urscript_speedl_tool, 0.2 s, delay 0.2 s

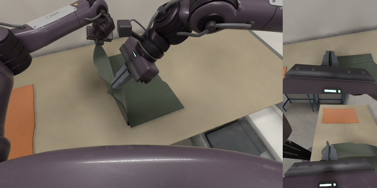R -71 322 218, -66 71 -25, -41 -6 91, 4. L -230 470 594, -42 72 56, 91 34 25, 6. Base. Head 0 60. Camera 829, 0 87 49, 100 0 0

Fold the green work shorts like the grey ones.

speedl(in_tool([0.000, 0.000, 0.000, 0.00, 0.00, 0.00]), a=5) # right
rq_move(255) # right
speedl(in_tool([0.000, 0.000, 0.000, 0.00, 0.00, 0.00]), a=5) # left
rq_move(240) # left
set_base([0.000, 0.000, 0.00])
set_head([0.00, 0.00])
